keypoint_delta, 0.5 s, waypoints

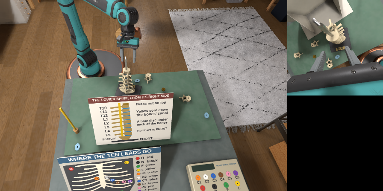R -59 713 687, 0 91 -41, -98 8 19, 57. Base. Camera 989, 3 84 53, 100 -4 0

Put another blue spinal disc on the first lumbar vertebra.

R418440462443509495479508567 B500500500
